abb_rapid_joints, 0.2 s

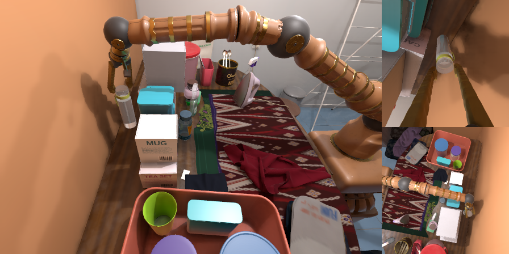R joints 3 59 38 -26 67 60, 1283 -184 263, 28 -41 -87, 83 56 0, 61. Camera 1007 574 735, -8 -71 -70, -100 5 6
MoveAbsJ [2.6,58.8,37.9,-25.9,66.7,60.2], vmax, fine, tool0;
g_MoveTo 61.4;

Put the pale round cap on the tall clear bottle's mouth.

MoveAbsJ [1.9,64.1,27.5,-27.7,76.3,68.3], vmax, fine, tool0;
g_MoveTo 52.4;
